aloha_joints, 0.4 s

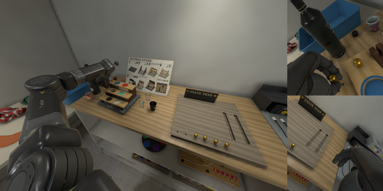R joints 124 82 -95 127 88 -72 32, 400 -300 234, 9 2 -100, 96 26 9, 72, tips 15 3 125, 24 90 126, 6 90 125, -10 40 66, -21 39 59. L joints 122 77 -122 75 58 -87 100, 423 693 122, 11 3 -99, 17 -99 -1, 0, tips 14 -41 122, 24 -56 125, 6 -50 123, -10 -43 56, -22 -42 51. Torso joints 286. Base. Head 37 34. Camera 84 55 512, 63 50 -59, 60 -80 -3
[2.129, 1.353, -2.129, 1.314, 1.020, -1.519, 1.739, 0.00, 0.014, -0.041, 0.122, 0.024, -0.056, 0.125, 0.006, -0.050, 0.123, -0.010, -0.043, 0.056, -0.022, -0.042, 0.051, 2.164, 1.430, -1.654, 2.208, 1.529, -1.259, 0.564, 0.75, 0.015, 0.003, 0.125, 0.024, 0.090, 0.126, 0.006, 0.090, 0.125, -0.010, 0.040, 0.066, -0.021, 0.039, 0.059, 0.286, 0.000, 0.000, 0.000, 0.650, 0.600]

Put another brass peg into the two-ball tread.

[2.129, 1.352, -2.129, 1.313, 1.020, -1.519, 1.738, 0.24, 0.015, -0.029, 0.124, 0.024, -0.069, 0.125, 0.006, -0.070, 0.125, -0.010, -0.041, 0.062, -0.022, -0.041, 0.054, 2.163, 1.430, -1.654, 2.208, 1.529, -1.259, 0.564, 0.75, 0.015, 0.003, 0.125, 0.024, 0.090, 0.126, 0.006, 0.090, 0.125, -0.010, 0.041, 0.065, -0.022, 0.039, 0.059, 0.286, 0.000, 0.000, 0.000, 0.650, 0.600]
